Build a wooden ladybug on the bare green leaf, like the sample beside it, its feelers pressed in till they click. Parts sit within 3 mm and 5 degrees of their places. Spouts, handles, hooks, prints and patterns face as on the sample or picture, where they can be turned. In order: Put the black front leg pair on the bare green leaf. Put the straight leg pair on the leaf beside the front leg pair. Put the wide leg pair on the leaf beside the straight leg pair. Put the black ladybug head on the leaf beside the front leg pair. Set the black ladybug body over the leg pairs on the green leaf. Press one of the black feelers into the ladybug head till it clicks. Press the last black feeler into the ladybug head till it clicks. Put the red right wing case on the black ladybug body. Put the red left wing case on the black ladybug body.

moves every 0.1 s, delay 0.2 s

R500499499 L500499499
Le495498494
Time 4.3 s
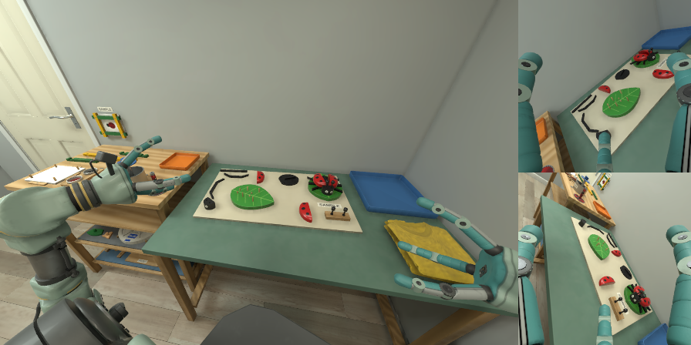C532 R574574301425512565563482575142t500418647i571541647m429541647e630603204 L442559346567507574574492433142t500582647i571459647m429459647e397623287

Le486495484
Le479491475
Le475487472
Le475485471
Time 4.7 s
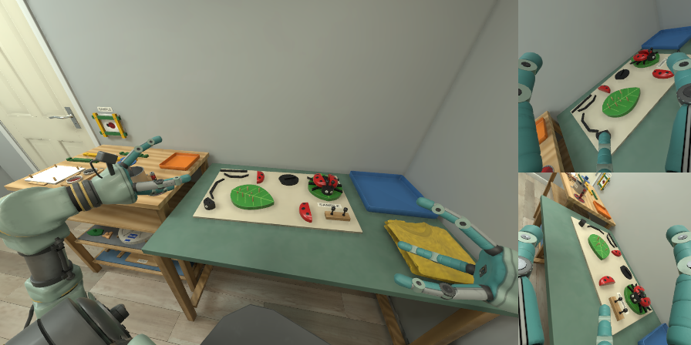C532 R574574301425512565563482575142t500418647i571541647m429541647e630603204 L442559346567507574574492433142t500582647i571459647m429459647e395622285

Le475483471
Le476481471
Le477479472
Le478477473
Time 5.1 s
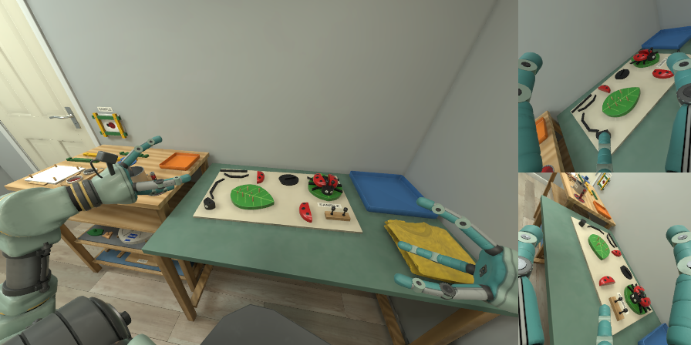C532 R574574301425512565563482575142t500418647i571541647m429541647e630603204 L442559346567507574574492433142t500582647i571459647m429459647e386617275

Le479475474
Le479473475
Le480471475
Le482469477
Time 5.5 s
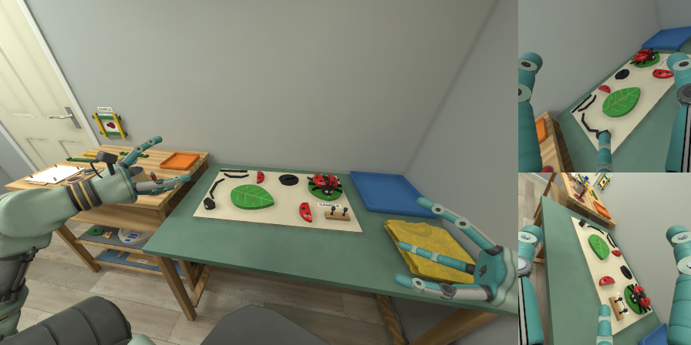C532 R574574301425512565563482576142t500418647i571541647m429541647e630603204 L442559346567507574574492433142t500582647i571459647m429459647e379609266

Le483468478
Le484467480
Le485466481
Le487466483
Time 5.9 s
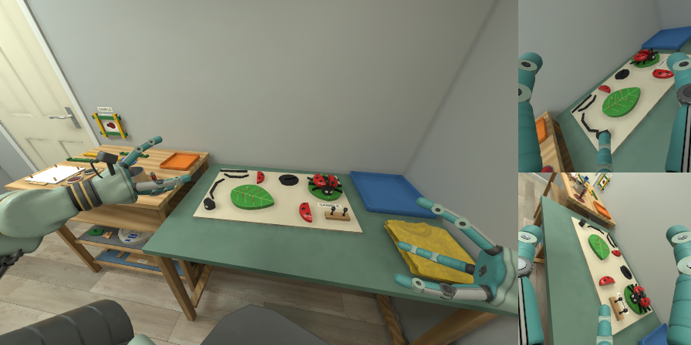C532 R574574301425512565563482576142t500418647i571541647m429541647e630603204 L442559346567507574574492433142t500582647i571459647m429459647e372599257

hold
hold
hold
hold
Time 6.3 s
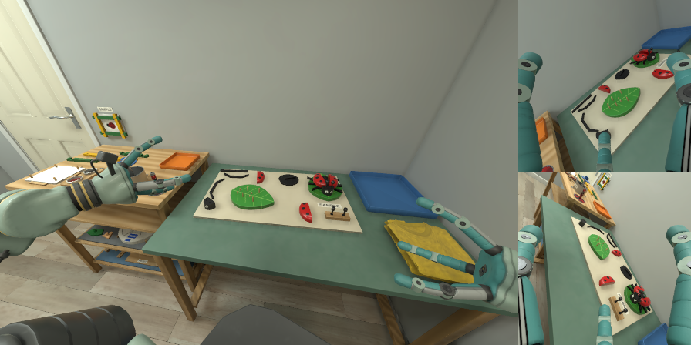C532 R574574302425512565563482575142t500418647i571541647m429541647e630603204 L442559346567507574574492433142t500582647i571459647m429459647e368588251

hold
B500503495
B501507485
B501512474
B502517464
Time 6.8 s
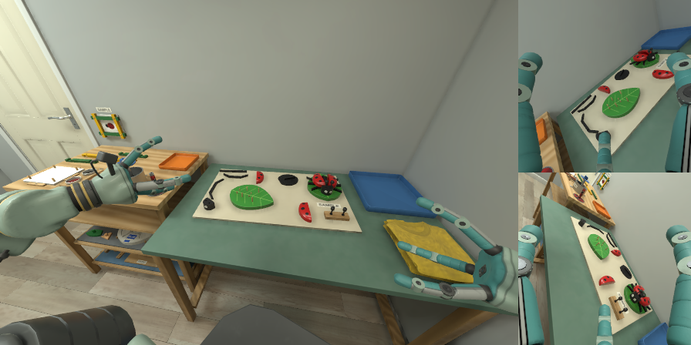C532 R574574302425512565563482575142t500418647i571541647m429541647e630603205 L442559346567507574574492433142t500582647i571459647m429459647e367587250

B502522455
B503526446
L498499500 B503530439
B504533432
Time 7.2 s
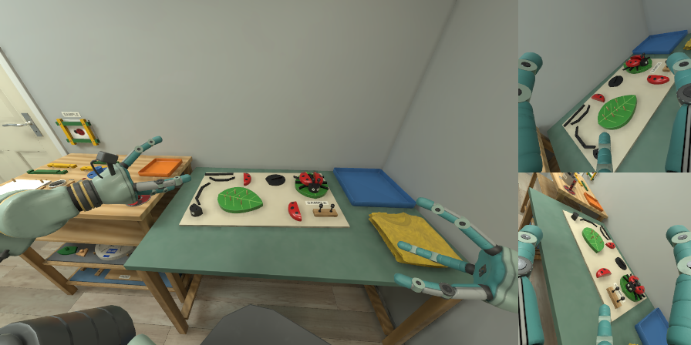C532 R574574302425512565563482576142t500418647i571541647m429541647e632603207 L442559346567507574574492433142t500582647i571459647m429459647e368587248

B505535427
B506536423
B506538420
B505539419
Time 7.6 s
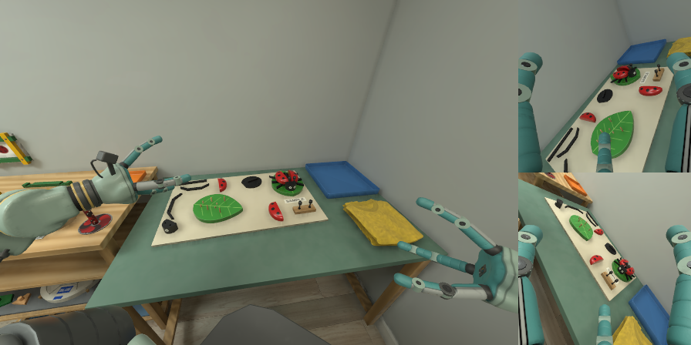C532 R574574302425512565563482575142t500418647i571541647m429541647e633603208 L442559347567507574574492433142t500582647i571459647m429459647e368587247

B505538420
B505537422
B505536425
B505534429
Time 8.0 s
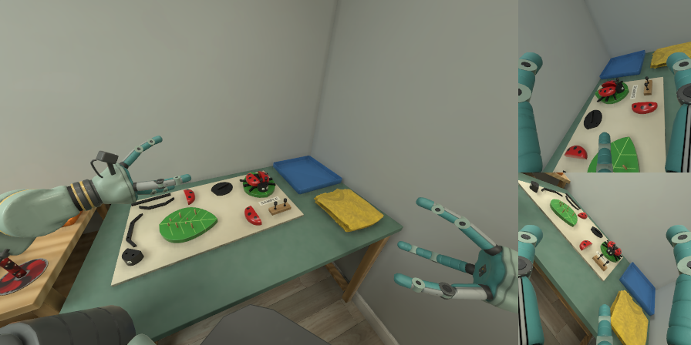C532 R574574302425512565563482575142t500418647i571541647m429541647e633603207 L442559347567507574574492433142t500582647i571459647m429459647e369587247

B504531435
B503527443
B503523451
B502519460
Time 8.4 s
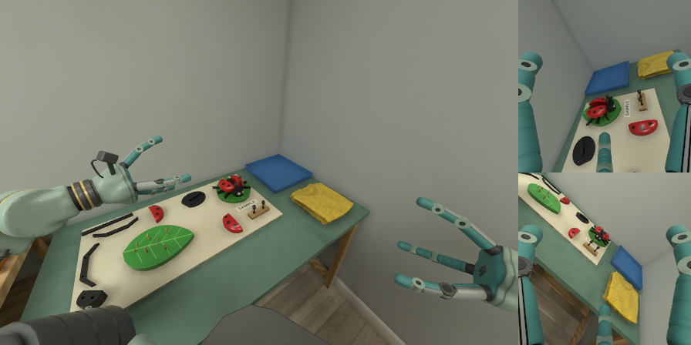C532 R574574302425512565563482575142t500418647i571541647m429541647e632603206 L442559346567507574574491433142t500582647i571459647m429459647e369587248

B501514470
B501509481
B501504491
hold
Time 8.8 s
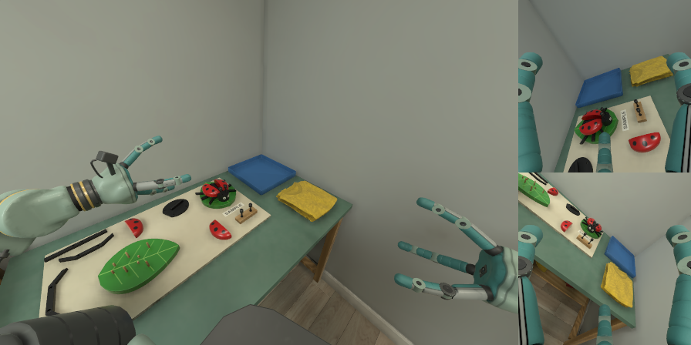C532 R574574301425512565563482575142t500418647i571541647m429541647e631603205 L442559346567507574574491433142t500582647i571459647m429459647e368587250

hold
hold
hold
L499499499
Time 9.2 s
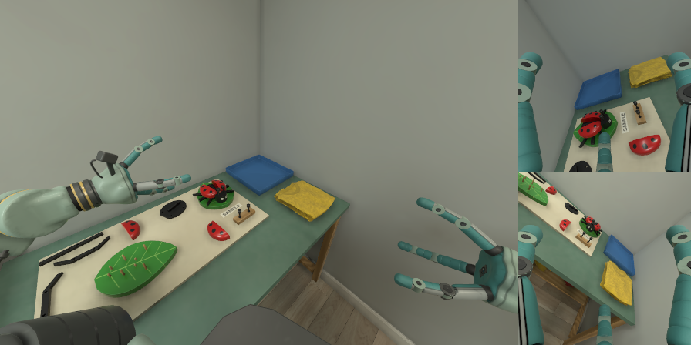C532 R574574301425512565563482575142t500418647i571541647m429541647e630603204 L442559346567507574574492433142t500582647i571459647m429459647e367587251

hold
hold
hold
hold
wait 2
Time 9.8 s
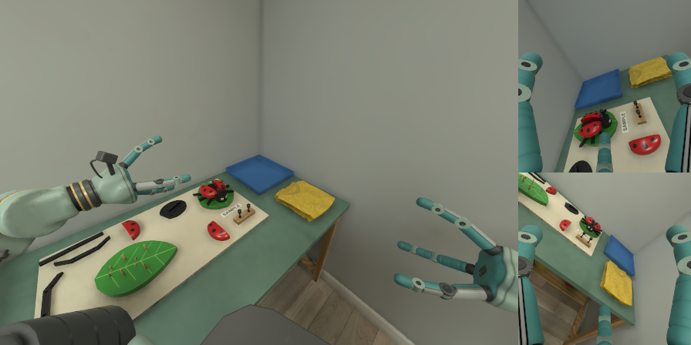C532 R574574302425512565563482575142t500418647i571541647m429541647e630603204 L442559346567507574574492433142t500582647i571459647m429459647e368587251

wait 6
L500499499
L502500500
L504501501499501500500
L507502502498502499500e501503511
L510504503498504499500e502506514
L514506503498505499500e502507517
L518507504497505500500e501504520
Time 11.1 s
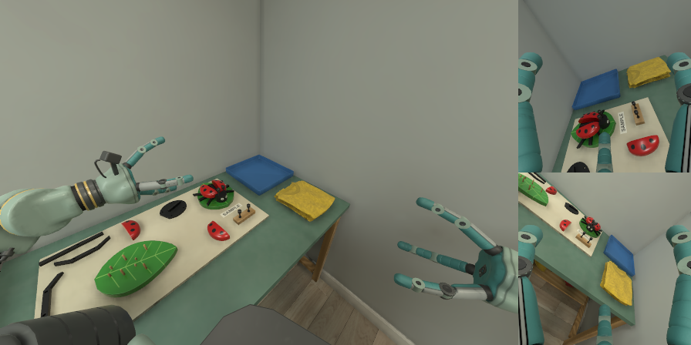C532 R574574302425512565563482575142t500418647i571541647m429541647e630603204 L443560347568508573573490432142t500582647i571459647m429459647e367587253

L521508504496506500500e502505524
L524508505495507500500e503505528
L526510505495508500500e504505529
L529511505495508501500e505503532
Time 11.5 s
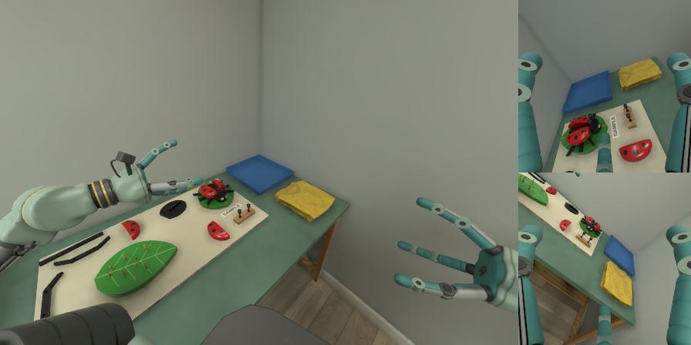C532 R574574302425512565563482575142t500418647i571541647m429541647e630603204 L450563349573510567568487428142t500582647i571459647m429459647e368589259

L531511505495508502500e506501535
L533511504494509504500e507498539
L534511504494509505500e507495540
L535512503494509507500e507490541
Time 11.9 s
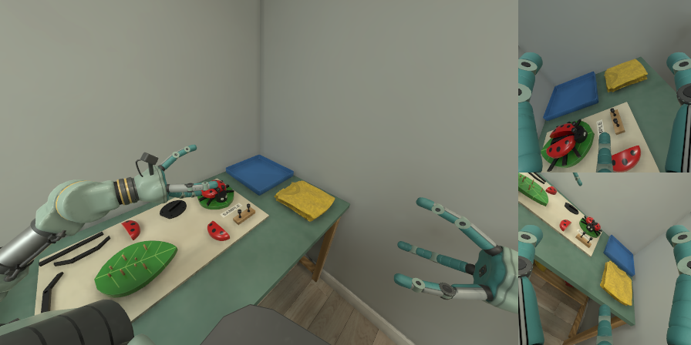C532 R574574301425512565563482575142t500418647i571541647m429541647e630603204 L460567351579515559561483422142t500582647i571459647m429459647e370591270

L534513502495508508500e509489540
L532514502495508510500e509484540
L529514502495507511500e509480538
L525515502495506513500e508474536
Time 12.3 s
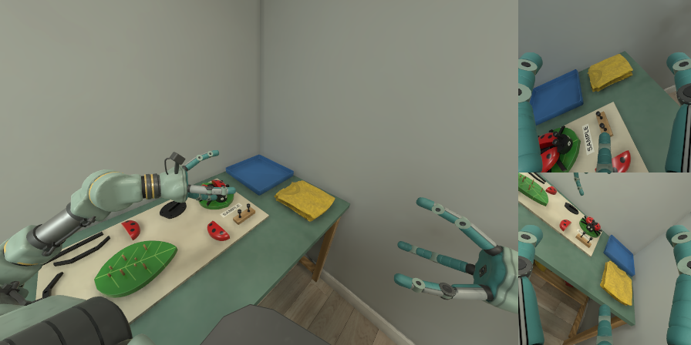C532 R574574301425512565563482575142t500418647i571541647m429541647e630603204 L473572352583525549554482418142t500582647i571459647m429459647e372589283

L519515503496504515500e509470534
L513515504496502516500e506467529
L506515506497499518500e506463526
L498515509498497518500e506460521
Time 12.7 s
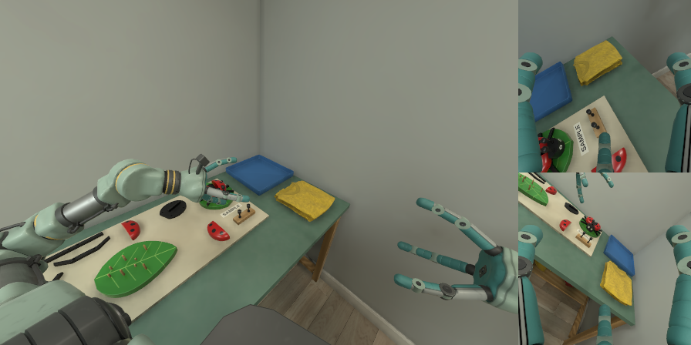C532 R574574301425512565563482575142t500418647i571541647m429541647e630603204 L481579353581541542551486415142t500582647i571459647m429459647e375581296

L490514511498495519500e503457515
L481513513498493519500e501457509
L472510515499490520500
L462508516500487520500e497455497
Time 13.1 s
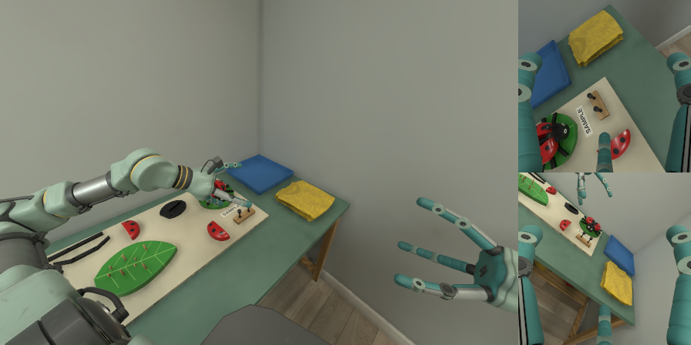C532 R574574301425512565563482575142t500418647i571541647m429541647e630603204 L480585356568559543556495417142t500582647i571459647m429459647e377569304

L453505516500484519500e496458491
L445502516501482517500e495463485
L437500513500480517500e492464479
L431498510501478515500e493467475
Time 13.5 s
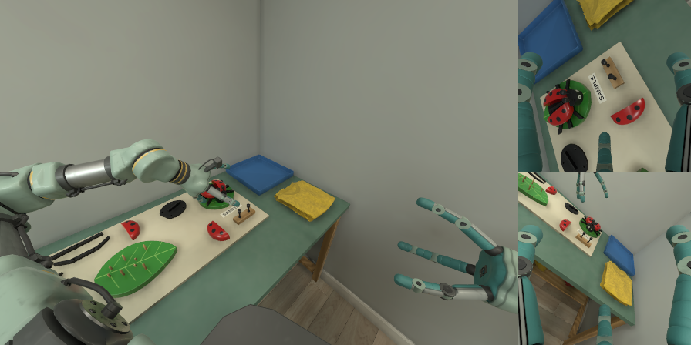C532 R574574301425512565563482575142t500418647i571541647m429541647e630603204 L467588363545573551568509427142t500582647i571459647m429459647e377553303

L427496507500477514500e491473472
L423495503501476512500e490479468
L421495498500475511500e489484466
L421495492500474509500e490487465
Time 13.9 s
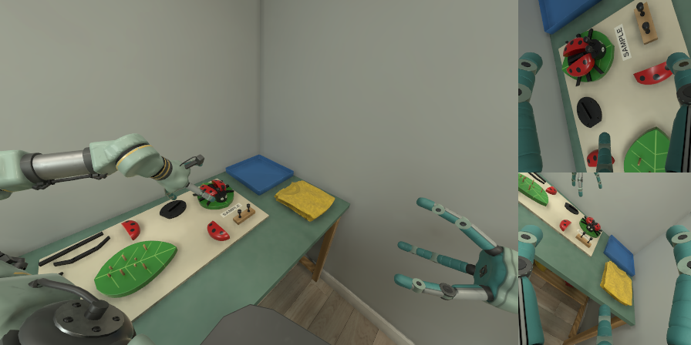C532 R574574301425512565563482576142t500418647i571541647m429541647e630603204 L442588367517578560582523447142t500582647i571459647m429459647e374540294

L422496486500474507500e490491463
L424498481500474506500e490495462
L427500477500475504500e491499462
L432503473500476503500e492502463
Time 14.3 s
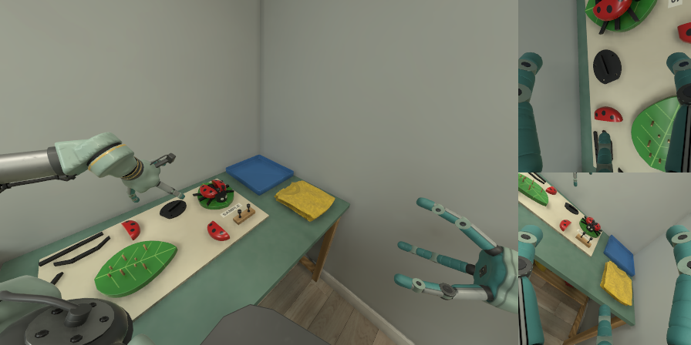C532 R574574301425512565563482576142t500418647i571541647m429541647e630603204 L414587365491578561591531474142t500582647i571459647m429459647e370535281

L437506470499477502500e493505465
L443509468499478501500e494508467
L449511467499479499500e495510468
L455512467499481499500e496511470
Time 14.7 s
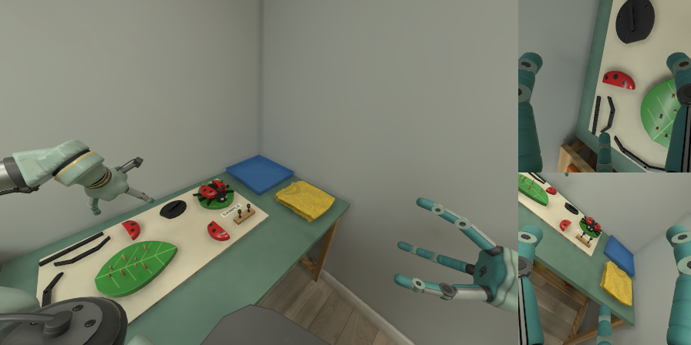C532 R574574301425512565563482576142t500418647i571541647m429541647e630603204 L390588356471578555594534500142t500582647i571459647m429459647e367535267

L461513468498483498500e497511474
L467514470498485498500e497512476
L472514473499486498500e498512480
L477513476499488498500e499511484
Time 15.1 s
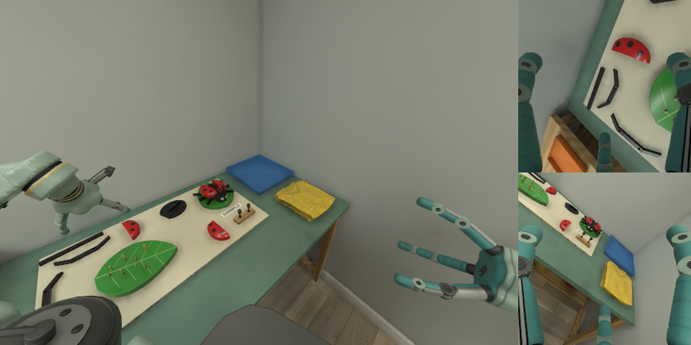C532 R574574301425512565563482576142t500418647i571541647m429541647e630603204 L374593345461580547592533521142t500582647i571459647m429459647e365539256

L482512479499490498500e499510486
L486509482499492498500e500507489
L490507486499494499500e500506493
L494504490
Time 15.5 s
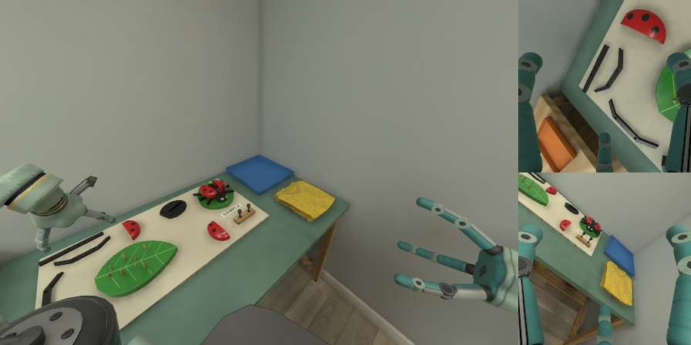C532 R574574302425512565563482576142t500418647i571541647m429541647e630603204 L366598337457581540589530533142t500582647i571459647m429459647e365543249

hold
L499500497
hold
hold
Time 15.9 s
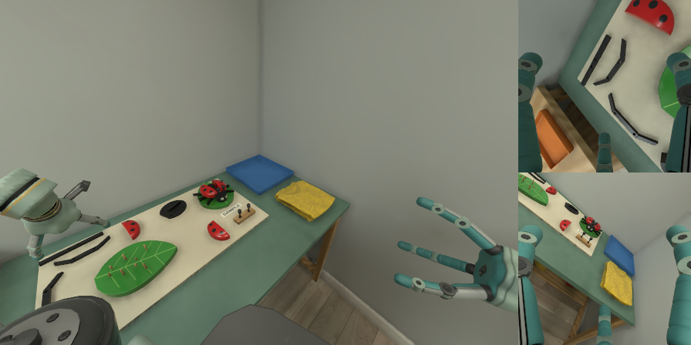C532 R574574302425512565563482576142t500418647i571541647m429541647e630603204 L363600334456582537588530537142t500582647i571459647m429459647e365545246

hold
hold
hold
L501498499
L501497498
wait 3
L499499499501498499500t500495500i496503500m504503500
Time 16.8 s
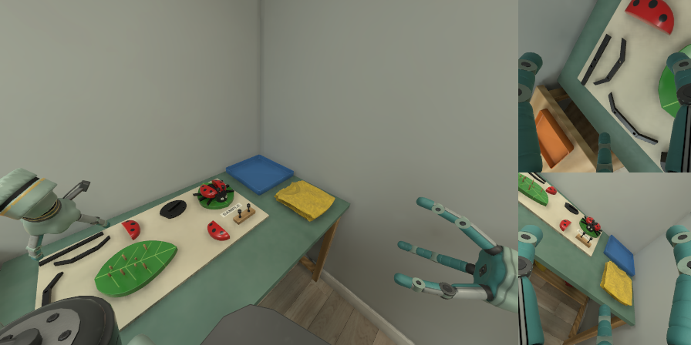C532 R574574302425512565563482575142t500418647i571541647m429541647e630603204 L363600334456582537588530537142t500582647i571459647m429459647e365544246

L499500500501496497500t500488500i489506500m511506500
L496501502503491494500t500488500i490506500m510506500
L494503505505486491500t500490500i490505500m510505500
L491505507508478487500t500494500i491505500m510505500
L489507509510471484500t500495500i490506500m510506500e496522510
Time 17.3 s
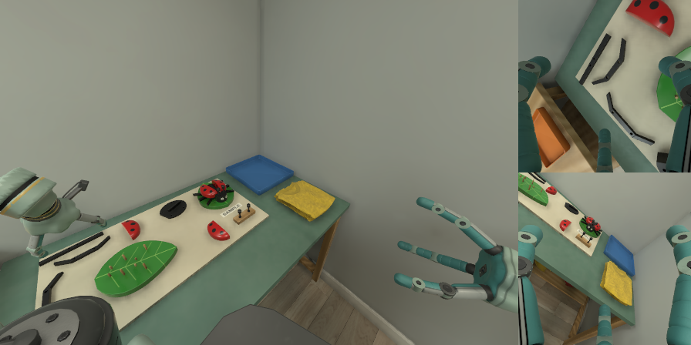C532 R574574302425512565563482575142t500418647i571541647m429541647e630603204 L363600334457583536587527541127t500572647i562464647m438464647e364545247

L488508510511467482500t500495500i491506500m509506500e497523514
L487508510511465482500t500494500i490506500m509506500e498522516
L487508510510464482500t500493500i490506500m510506500e498521515
L487507510510463482500t500492500i490505500m510505500
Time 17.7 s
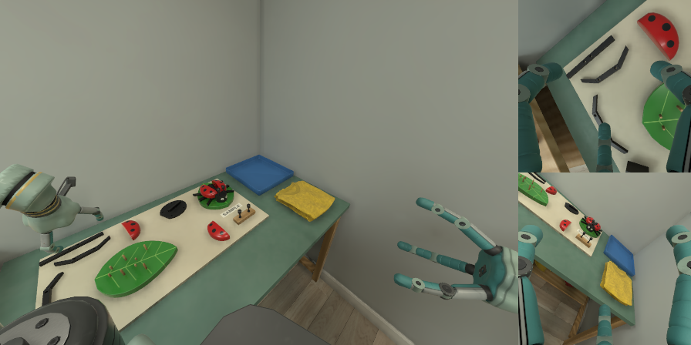C532 R574574302425512565563482575142t500418647i571541647m429541647e630603204 L360603337462586533573507568106t500564647i551471647m449471647e363552250

L487506510509463483500t500491499i490506496m510506496
L487506510508463483500t500491500i490506492m510506492
Re500500500 L487506510507462484500t500491500i490506489m510506489e501514519
L488505510507462484500t500490498i490506489m510506489e501513519
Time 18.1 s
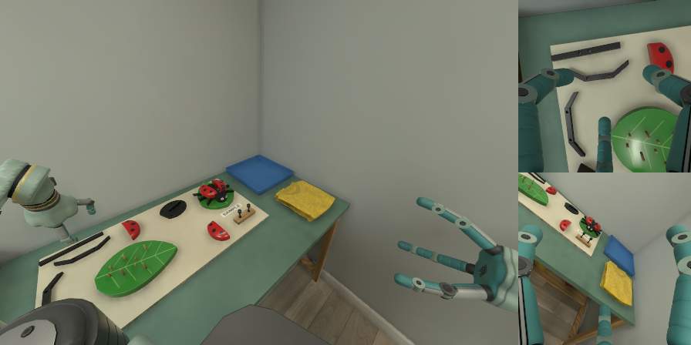C532 R574574301425512565563482575142t500418647i571541647m429541647e631603204 L355606341468591528536484592082t500555647i540477646m460477646e363558255

L488505510506461485500t500488493i491505493m509505493e502513522
L488505509505461486500t500488489i497502496m503502496
L488504510505461487500t500488488i498501499m502501499
L488505509504461487500t500490492i498501499m502501499
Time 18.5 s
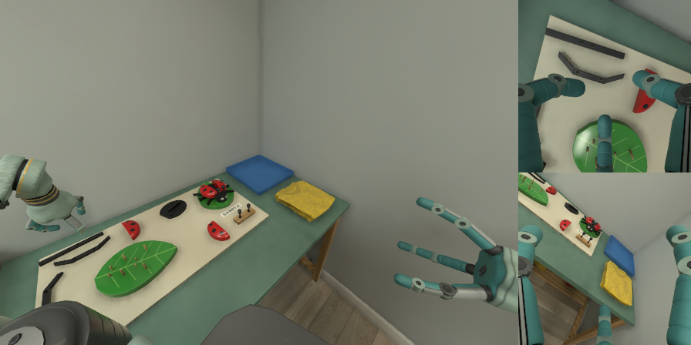C532 R574574301425512565563482575142t500418647i571541647m429541647e631603204 L351609344475594522487474596053t500542644i527485634m473485634e363563262

L488504509504461488500t500494499i496502498m504502498
L488504509503460488500t500496502i487507493m513507493e504506524
L488503509502460489500t500504503i499500501m501500501e505505525
L489502510501459490500t500501498e506503527
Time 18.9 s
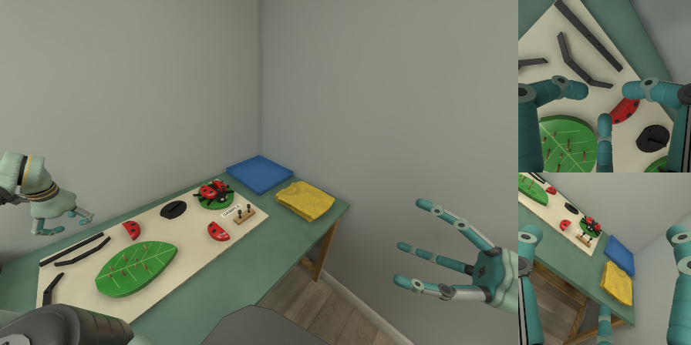C532 R574574301425512565563482575142t500418647i571541647m429541647e630603204 L347612348482597516441476577040t500529633i524486632m476486632e364565269

L489502509500459490500t500496496i503498502m497498502
L488502509499459491500t500497497i503498501m497498501
L488503509499459491500
L488505509498460492500i502499501m498499501
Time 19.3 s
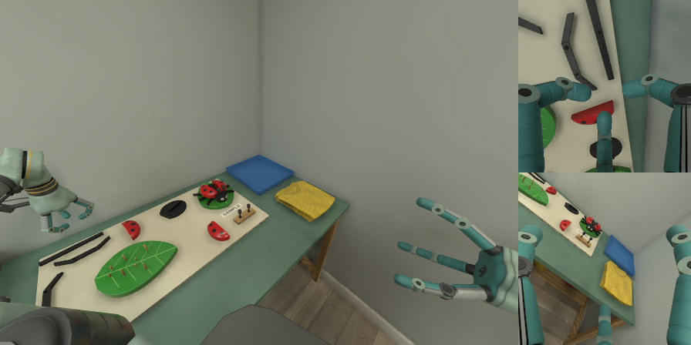C532 R574574301425512565563482575142t500418647i571541647m429541647e631603204 L343613351488599510409485538037t500529634i521487632m478487632e366566278

L489517509498461493500
L490530508497464494500
L493539505498474496500
L496540502
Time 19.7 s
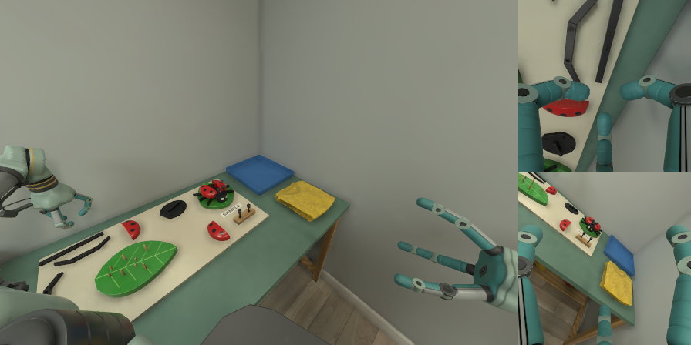C532 R574574301425512565563482575142t500418647i571541647m429541647e631603204 L339616355496600504400496491038t500527632i523486633m477486633e369564288

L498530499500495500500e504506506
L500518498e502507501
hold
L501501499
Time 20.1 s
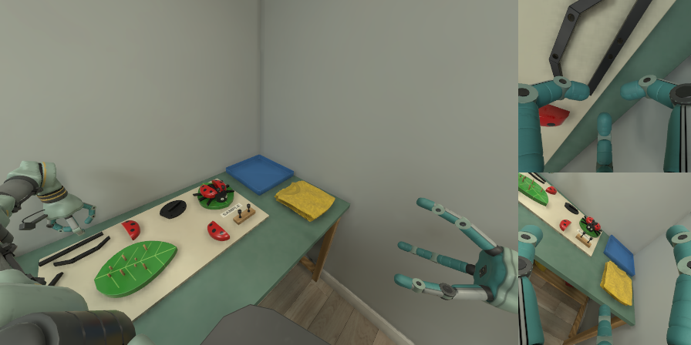C532 R574574301425512565563482575142t500418647i571541647m429541647e631603204 L337630356499600501405499468038t500527632i523486633m477486633e372564294

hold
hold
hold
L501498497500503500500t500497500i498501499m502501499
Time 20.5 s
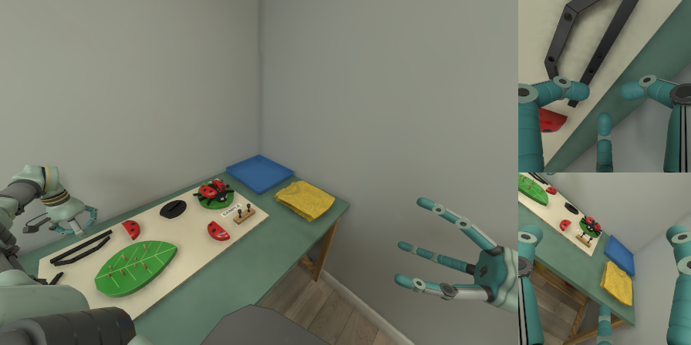C532 R574574301425512565563482575142t500418647i571541647m429541647e631603204 L337632356499600501405499468038t500527632i523486633m477486633e372565295

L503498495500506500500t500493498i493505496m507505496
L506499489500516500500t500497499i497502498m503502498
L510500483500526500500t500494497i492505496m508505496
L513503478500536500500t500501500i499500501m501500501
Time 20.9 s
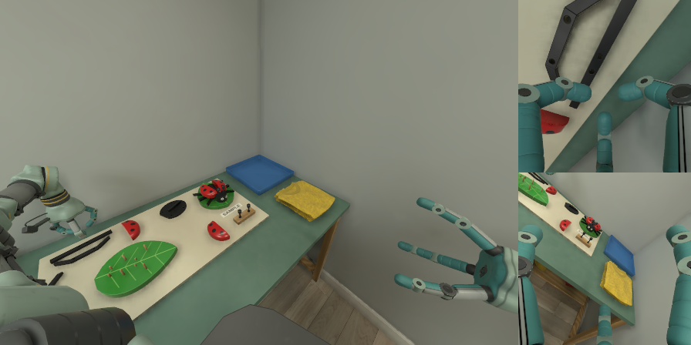C532 R574574301425512565563482575142t500418647i571541647m429541647e631603204 L337632356498600501404499473030t500523632i520489631m480489631e372566294

L516506474500543500500t500497499i495503499m505503499
L517509473499546499500t500503502i505497503m496497503e491509467
L517511473499547499500
L516511475499543499500t500503502
